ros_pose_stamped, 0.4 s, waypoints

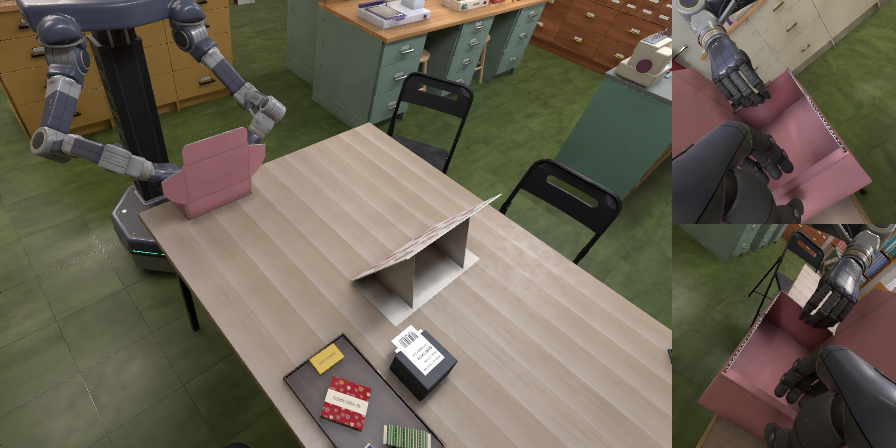R 544 -128 75, 0 14 -99, 1 99 14, 28, tips 15 26 124, 21 69 125, 4 71 125, -12 70 121, -27 72 109. L 545 105 78, -1 -14 -99, 1 99 -14, 28, tips 15 -26 124, 21 -69 125, 4 -70 125, -13 -70 121, -28 -72 109. Base. Camera 1569 -466 992, -47 52 -71, 66 74 11
right_pose: {position: {x: 0.5435, y: -0.1284, z: 0.0755}, orientation: {x: 0.007, y: 0.998, z: 0.068, w: 0.000}}
right_gripper: {position: 0.0283}
right_thumb: {thumb_x: 0.0151, thumb_y: 0.0264, thumb_z: 0.1242}
right_index: {index_x: 0.0211, index_y: 0.0687, index_z: 0.1254}
right_middle: {middle_x: 0.0039, middle_y: 0.0706, middle_z: 0.1254}
right_ring: {ring_x: -0.0124, ring_y: 0.0701, ring_z: 0.1213}
right_little: {little_x: -0.0271, little_y: 0.0719, little_z: 0.1092}
left_pose: {position: {x: 0.5454, y: 0.1049, z: 0.0784}, orientation: {x: -0.006, y: -0.997, z: 0.070, w: 0.002}}
left_gripper: {position: 0.0282}
left_thumb: {thumb_x: 0.0151, thumb_y: -0.0264, thumb_z: 0.1236}
left_index: {index_x: 0.0209, index_y: -0.0687, index_z: 0.1254}
left_middle: {middle_x: 0.0039, middle_y: -0.0704, middle_z: 0.1249}
left_ring: {ring_x: -0.0128, ring_y: -0.0701, ring_z: 0.1211}
left_little: {little_x: -0.0276, little_y: -0.0724, little_z: 0.1091}
base: {forward: 0.0000, left: 0.0000, turn_left: 0.000}

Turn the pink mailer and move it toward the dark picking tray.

right_pose: {position: {x: 0.5427, y: -0.1285, z: 0.0583}, orientation: {x: 0.007, y: 0.998, z: 0.067, w: 0.001}}
right_gripper: {position: 0.0139}
right_thumb: {thumb_x: 0.0156, thumb_y: 0.0337, thumb_z: 0.1231}
right_index: {index_x: 0.0211, index_y: 0.0636, index_z: 0.1250}
right_middle: {middle_x: 0.0039, middle_y: 0.0658, middle_z: 0.1244}
right_ring: {ring_x: -0.0124, ring_y: 0.0658, ring_z: 0.1214}
right_little: {little_x: -0.0271, little_y: 0.0685, little_z: 0.1092}
left_pose: {position: {x: 0.5455, y: 0.1041, z: 0.0573}, orientation: {x: -0.005, y: -0.998, z: 0.068, w: 0.002}}
left_gripper: {position: 0.0193}
left_thumb: {thumb_x: 0.0157, thumb_y: -0.0339, thumb_z: 0.1229}
left_index: {index_x: 0.0209, index_y: -0.0625, index_z: 0.1248}
left_middle: {middle_x: 0.0043, middle_y: -0.0667, middle_z: 0.1254}
left_ring: {ring_x: -0.0128, ring_y: -0.0662, ring_z: 0.1211}
left_little: {little_x: -0.0276, little_y: -0.0678, little_z: 0.1091}
base: {forward: 0.0004, left: -0.0003, turn_left: 0.000}
